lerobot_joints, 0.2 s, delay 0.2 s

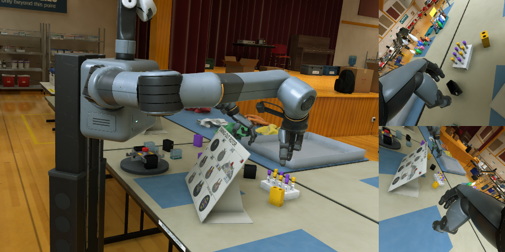R joints 80 62 -67 95 118 -63 -39, 591 -85 1122, 0 0 -100, 9 100 0, 45, tips 17 16 123, 26 78 124, 6 78 124, -13 40 66. L joints -42 70 28 117 62 -49 13, 413 557 987, -2 7 -100, -100 -8 1, 51, tips 17 -14 124, 27 -81 125, 6 -81 124, -13 -40 67. Torso joints 730. Base. Camera 556 -1121 1425, -23 95 -23, 96 25 8
{"right_j1.pos": 80.2, "right_j2.pos": 61.5, "right_j3.pos": -67.3, "right_j4.pos": 95.4, "right_j5.pos": 117.8, "right_j6.pos": -62.9, "right_j7.pos": -38.7, "right_grip.pos": 47, "right_thumb_x.pos": 17.2, "right_thumb_y.pos": 16.1, "right_thumb_z.pos": 123.4, "right_index_x.pos": 26.4, "right_index_y.pos": 77.7, "right_index_z.pos": 124.3, "right_middle_x.pos": 5.6, "right_middle_y.pos": 77.5, "right_middle_z.pos": 124.4, "right_ring_x.pos": -13.1, "right_ring_y.pos": 40.5, "right_ring_z.pos": 66.5, "left_j1.pos": -42.0, "left_j2.pos": 69.6, "left_j3.pos": 27.8, "left_j4.pos": 117.2, "left_j5.pos": 61.9, "left_j6.pos": -49.0, "left_j7.pos": 13.1, "left_grip.pos": 53, "left_thumb_x.pos": 16.8, "left_thumb_y.pos": -13.7, "left_thumb_z.pos": 123.5, "left_index_x.pos": 26.7, "left_index_y.pos": -81.2, "left_index_z.pos": 124.5, "left_middle_x.pos": 5.6, "left_middle_y.pos": -81.4, "left_middle_z.pos": 123.9, "left_ring_x.pos": -13.1, "left_ring_y.pos": -40.4, "left_ring_z.pos": 66.5, "t1.pos": 730.2, "forward.pos": 0.0, "left.pos": 0.0, "turn_left.pos": 0.0}

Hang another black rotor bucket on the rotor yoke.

{"right_j1.pos": 80.2, "right_j2.pos": 61.4, "right_j3.pos": -67.3, "right_j4.pos": 95.2, "right_j5.pos": 117.8, "right_j6.pos": -63.0, "right_j7.pos": -38.7, "right_grip.pos": 47, "right_thumb_x.pos": 17.1, "right_thumb_y.pos": 16.0, "right_thumb_z.pos": 123.4, "right_index_x.pos": 26.6, "right_index_y.pos": 77.6, "right_index_z.pos": 124.3, "right_middle_x.pos": 5.6, "right_middle_y.pos": 77.9, "right_middle_z.pos": 125.1, "right_ring_x.pos": -13.2, "right_ring_y.pos": 40.5, "right_ring_z.pos": 66.5, "left_j1.pos": -34.9, "left_j2.pos": 73.5, "left_j3.pos": 25.7, "left_j4.pos": 104.5, "left_j5.pos": 95.4, "left_j6.pos": -50.2, "left_j7.pos": -48.5, "left_grip.pos": 39, "left_thumb_x.pos": 16.9, "left_thumb_y.pos": -15.9, "left_thumb_z.pos": 123.4, "left_index_x.pos": 26.3, "left_index_y.pos": -78.1, "left_index_z.pos": 124.5, "left_middle_x.pos": 5.6, "left_middle_y.pos": -78.4, "left_middle_z.pos": 124.4, "left_ring_x.pos": -13.1, "left_ring_y.pos": -40.3, "left_ring_z.pos": 67.1, "t1.pos": 730.2, "forward.pos": 0.0, "left.pos": 0.0, "turn_left.pos": 0.0}
